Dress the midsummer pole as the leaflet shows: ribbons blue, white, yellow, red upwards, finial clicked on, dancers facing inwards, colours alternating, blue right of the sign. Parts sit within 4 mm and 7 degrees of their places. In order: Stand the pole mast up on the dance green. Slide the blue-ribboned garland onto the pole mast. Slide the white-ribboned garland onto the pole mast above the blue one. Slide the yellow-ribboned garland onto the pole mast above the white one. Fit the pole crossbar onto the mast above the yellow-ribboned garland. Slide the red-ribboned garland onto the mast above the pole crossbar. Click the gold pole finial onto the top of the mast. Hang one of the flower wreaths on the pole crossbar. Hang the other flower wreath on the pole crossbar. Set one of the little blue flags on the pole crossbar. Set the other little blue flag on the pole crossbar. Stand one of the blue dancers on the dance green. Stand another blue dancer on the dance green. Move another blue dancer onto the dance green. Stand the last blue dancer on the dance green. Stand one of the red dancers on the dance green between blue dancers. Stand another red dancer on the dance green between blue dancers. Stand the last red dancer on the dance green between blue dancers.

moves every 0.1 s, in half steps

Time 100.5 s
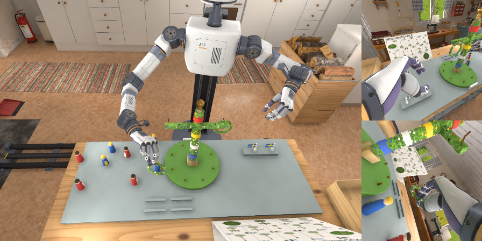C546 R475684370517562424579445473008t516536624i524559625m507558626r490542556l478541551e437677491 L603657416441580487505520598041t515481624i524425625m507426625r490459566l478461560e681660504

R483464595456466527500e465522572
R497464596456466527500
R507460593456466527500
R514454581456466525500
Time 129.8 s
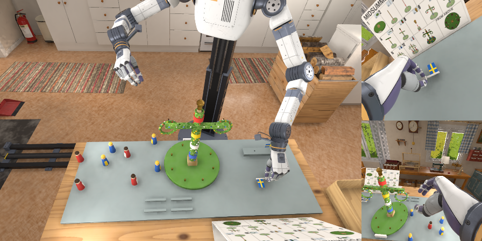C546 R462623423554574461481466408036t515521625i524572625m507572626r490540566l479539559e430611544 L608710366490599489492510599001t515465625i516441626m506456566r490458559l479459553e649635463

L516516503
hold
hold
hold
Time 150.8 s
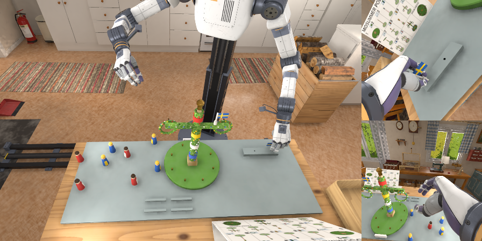C546 R462623423554574461481466408036t515521625i524572625m507572626r490540566l479539559e430611544 L625704406512599497527500596006t516464625i523444626m507443626r490460563l479461557e657642506

L488436493m499505498l500500498
L481434487500502500500r500499498l500500498
L473434482500504502500r500499498l500499498
L467434480500504502500
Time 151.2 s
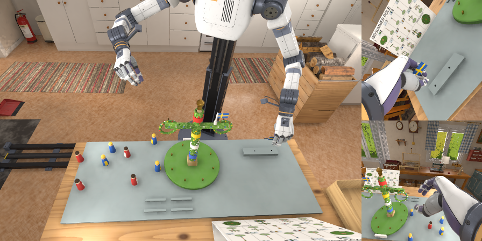C546 R462623423554574461481466408036t515521625i524572625m507572626r490540566l479539559e430611544 L621690404511599496529500596005t516464625i524444625m506443626r490459560l479460554e660640502

L466432477500504502500r499499498
L464432477500506502500l500499499
L464434477t500492497m500506497
L462436477500504502500r500499499
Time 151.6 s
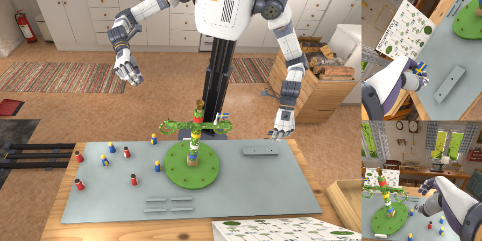C546 R462623423554574461481466408036t515521625i524572625m507572626r490540566l479539559e430611544 L613676399510599496532501595005t516464625i524444625m506443626r490458558l478459553e659639494

L460436477500504502500i499503499l500500499
L458440477500504502500
L454442477498504502500r500500499
L450446476t499491498
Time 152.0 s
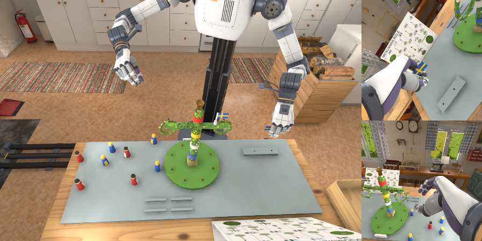C546 R462623423554575461481466408036t515521625i524572625m507572626r490540566l479539559e430611544 L604663394509599495534502594005t516464624i524444625m506444626r490458558l478459552e656639483

L446448476500502502500
L444452474500502502500
L442456474
L440458476500502502500
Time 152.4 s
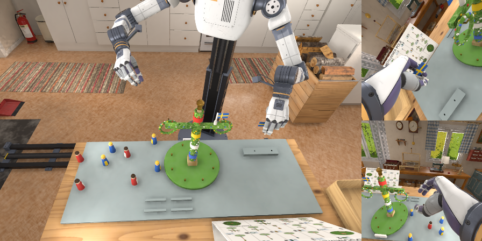C546 R462623423554575461481466408036t515521625i524572625m507572626r490540566l479539559e430611544 L592653389508600494536503593005t516464625i524444625m506444626r490458557l478459552e648639470

L437460477
L436460475
L436462475
L434464475498502500500
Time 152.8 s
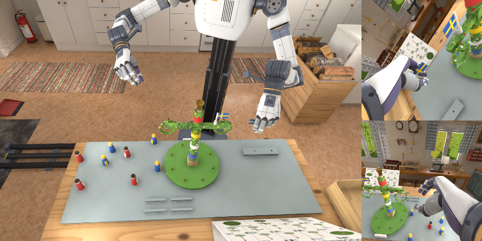C546 R462623423554575461482466408036t515521625i524572625m507572626r490540566l479539559e430611544 L579644384507600494536503593005t516464625i524444625m506444626r490458557l478459552e637638458

L434468475
L434468475
L433468477500500502500
L431470477
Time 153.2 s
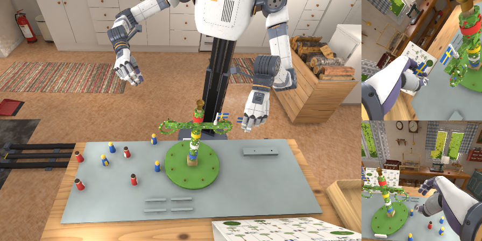C546 R462623423554575461481466408036t515521625i524572625m507572626r490540566l479539559e430611544 L565637378507600494537504593005t516464625i524444625m506444626r490458557l478459552e624635449

L429472477
L430472475
L431474477
L429474477
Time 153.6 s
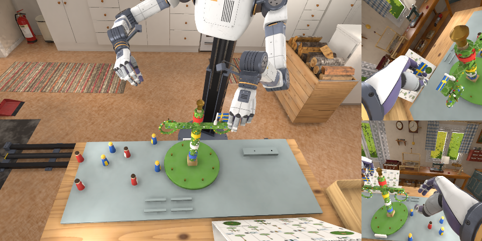C546 R462623423554575461481466408036t515521625i524572625m507572626r490540566l479539559e430611544 L550632373506600494537503593005t516464625i524444625m506444626r490458557l478459552e610630442

L429474477498498502500
L429474479
L429476481
L427476483
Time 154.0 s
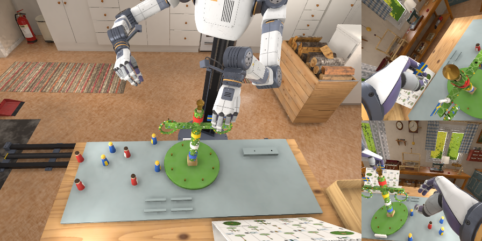C546 R462623423554575461481466408036t515521625i524572625m507572626r490540566l479539559e430611544 L535626369506600493536504593005t516464625i524444625m506444626r490458557l478459552e597623437

L427478485500498500500e454452477
L427480487500496502500e466442471
L427482489498496502500e459446479
L426486497498494502500e446460494
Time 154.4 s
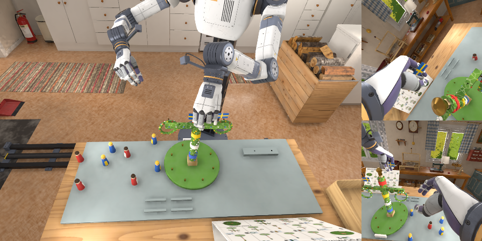C546 R462623423554575461481466408036t515521625i524572625m507572626r490540566l479539559e430611544 L519622366506600493534504594005t516464625i524444625m506444626r490458557l478459552e587612432

L425492505498492502500
L434504523500490504500
L451520543500488504500
L474532556498488502500
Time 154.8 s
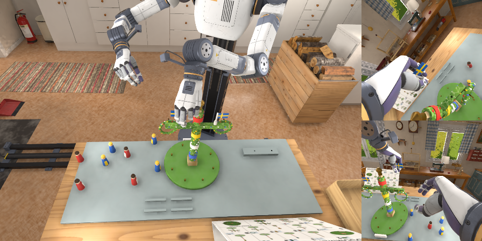C546 R462623423554574461481466408036t515521625i524572625m507572626r490540566l479539559e430611544 L505623370504600493527505596005t516464625i524444625m506444626r490458557l478459552e577610435

L490540561498486502500
L498542562500486502500
L498542558500488502500
L497540538500492502500
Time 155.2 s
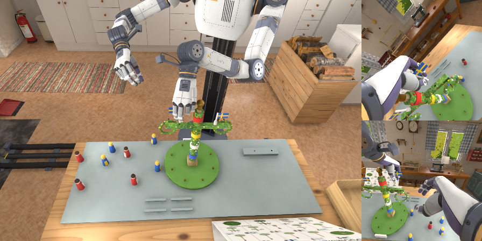C546 R462623423554574461482466408036t515521625i524572625m507572626r490540566l479539559e430611544 L504631383503600492518507598005t516464625i524444625m506444626r490458557l478459552e577619440

L499536518
L500522504
hold
hold
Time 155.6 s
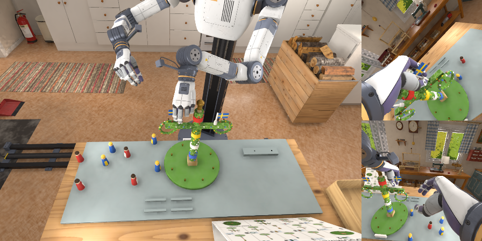C546 R462623423554574461481466408036t515521625i524572625m507572626r490540566l479539559e430611544 L504636385503600493516507598005t516464625i524444625m506444626r490458557l478459552e578622442

hold
hold
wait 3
L500498500
hold
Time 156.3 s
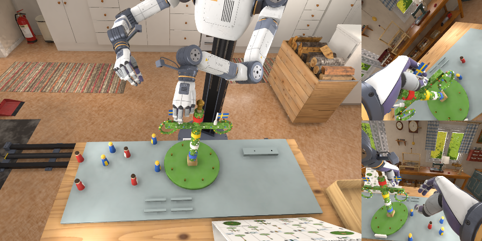C546 R462623423554574461481466408036t515521625i524572625m507572626r490540566l479539559e430611544 L504636385503600493516507598005t516464625i524444625m506444626r490458557l478459552e578622442

hold
hold
L498502502502502498500
L498504504504508496500
L500506504504512496500
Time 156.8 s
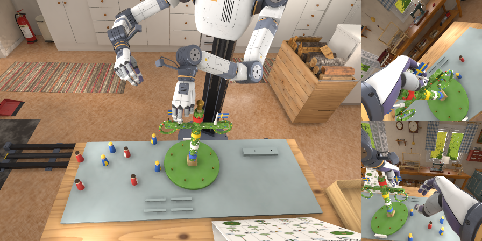C546 R462623423554574461481466408036t515521625i524572625m507572626r490540566l479539559e430611544 L503636386504600494519505598005t516464625i524444625m506444626r490458557l478459552e577622442

L500508502
L500512502502504500500
L500512500
L500512500
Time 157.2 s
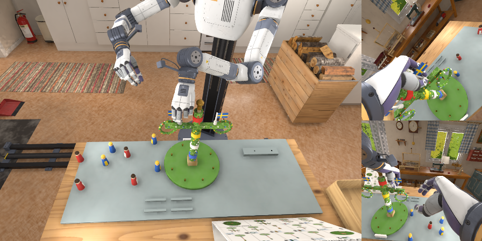C546 R462623423554574461481466408036t515521625i524572625m507572626r490540566l479539559e430611544 L503639386505600495523503597005t516464625i524444625m506444626r490458557l478459552e578623442

L500512498
L500512498
L500512498
L500512498
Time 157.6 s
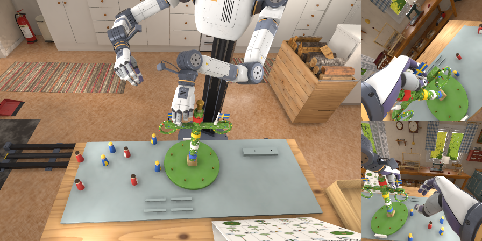C546 R462623423554574461481466408036t515521625i524572625m507572626r490540566l479539559e430611544 L503641386505600495523503597005t516464625i524444625m506444626r490458557l478459552e578623443

L500510500
hold
hold
hold
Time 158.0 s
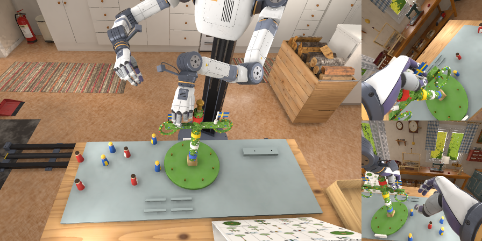C546 R462623423554574461481466408036t515521625i524572625m507572626r490540566l479539559e430611544 L503642386505600495523504597005t516464625i524444625m506444625r490458557l478459552e579624443

L500500498
hold
hold
hold
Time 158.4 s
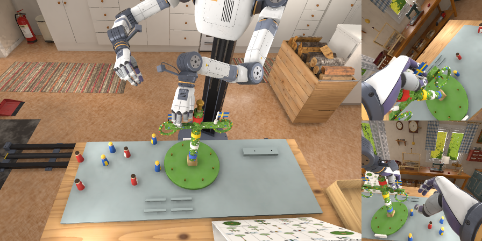C546 R462623423554574461481466408036t515521625i524572625m507572626r490540566l479539559e430611544 L503642386505600495523503597005t516464625i524444625m506444625r490458557l478459552e579624443

R481502519498496504500 Lt499494498i500502499m500505498
R457502539495492510500 Lt500498499i500501499m500502499
R431504563493486516500 L500500500t500501500i500499500m500499500
R414504582493482520500 Lt500503500i500496500m500496500
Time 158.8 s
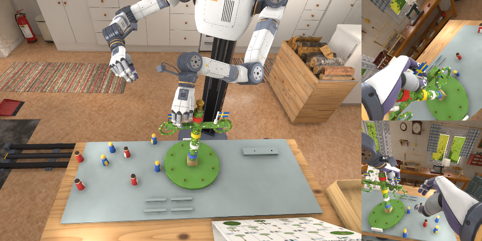C546 R454623430552577462489462408036t515521625i524572625m507572626r490540566l479539559e428609552 L503642385505600495523503597007t516465625i524444625m506443626r490458557l478459552e579624443

R401504591492480522500 Lt500505500i500494500m500494500
R401506591492478522500 L500496502t500514499i500485500m500484499r500501504l500500502
R401506591492478522500 L500476500t500511500i500488501m500488500l501503503
R401506593494478522500 L498454500i500492500l501502505e493478485
